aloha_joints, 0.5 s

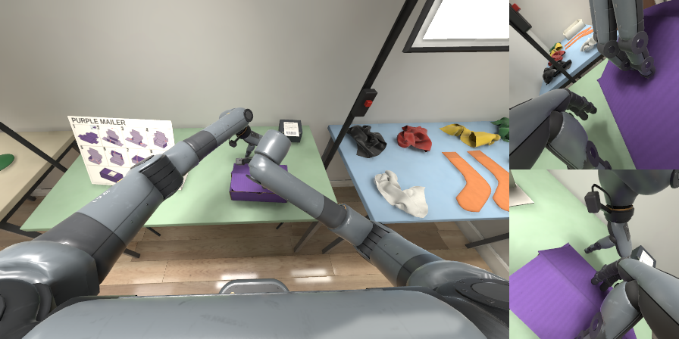R joints 27 24 -45 117 15 -100 54, 497 -42 151, -18 -3 -98, 98 5 -18, 83, tips 17 -4 124, 28 96 125, 6 97 125, -17 97 121. L joints 63 14 -50 47 87 -65 -59, 653 -32 80, -1 0 -100, -4 100 0, 91, tips 17 7 124, 28 -100 125, 6 -101 125, -17 -101 121. Torso joints 653. Base. Head -1 52. Camera 126 -3 661, 61 -1 -79, -2 -100 0
[1.094, 0.241, -0.872, 0.812, 1.520, -1.129, -1.026, 0.95, 0.017, 0.007, 0.124, 0.028, -0.100, 0.125, 0.006, -0.101, 0.125, -0.017, -0.101, 0.121, 0.467, 0.411, -0.786, 2.042, 0.255, -1.746, 0.942, 0.87, 0.017, -0.004, 0.124, 0.028, 0.096, 0.125, 0.006, 0.097, 0.125, -0.017, 0.097, 0.121, 0.653, 0.000, 0.000, 0.000, -0.024, 0.908]

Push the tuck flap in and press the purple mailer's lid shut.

[1.020, 0.259, -0.896, 0.909, 1.476, -1.083, -0.992, 0.95, 0.017, 0.007, 0.124, 0.028, -0.100, 0.125, 0.006, -0.100, 0.125, -0.017, -0.100, 0.121, 0.466, 0.412, -0.786, 2.042, 0.255, -1.743, 0.942, 0.86, 0.017, -0.002, 0.123, 0.028, 0.096, 0.125, 0.006, 0.097, 0.124, -0.018, 0.097, 0.121, 0.653, 0.000, 0.000, 0.000, -0.027, 0.908]
